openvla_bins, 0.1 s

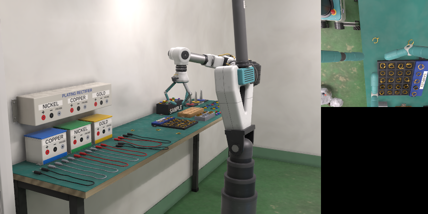R 108 9 2026, -1 98 20, -50 -17 85, 43, tips 0 -28 168, 24 14 168, -24 14 168. Base. Camera 542, 0 -98 -19

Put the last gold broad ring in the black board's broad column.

done
